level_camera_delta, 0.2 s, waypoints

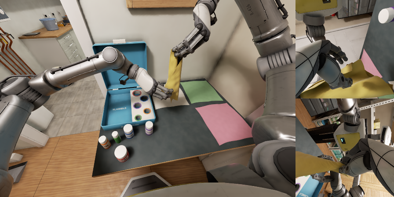R 118 149 375, -64 76 -7, 11 1 -99, 0, tips 17 44 135, 26 54 135, 7 55 137, -11 51 131. L 78 307 351, 83 47 30, -34 0 94, 51, tips 13 -17 134, 25 -85 135, 7 -85 135, -11 -85 131. Base. Head -12 46. Camera 541, 0 72 69, 100 0 0

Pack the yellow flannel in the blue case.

R500500500t502525490i496489495m499490495r500501501 L506504503500500500499t500500500i500500500m500500500r500500500 B500500500
